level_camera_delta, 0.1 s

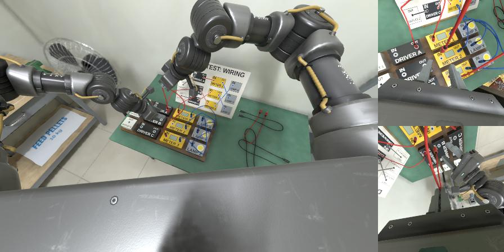R -98 369 397, -52 79 33, -53 0 -85, 3. L -149 545 378, 46 84 30, 54 0 -84, 41. Base. Camera 732, 0 87 49, 100 0 0

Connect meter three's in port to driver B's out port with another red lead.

R499499499500500500498 L500497503500499501500 B500500500
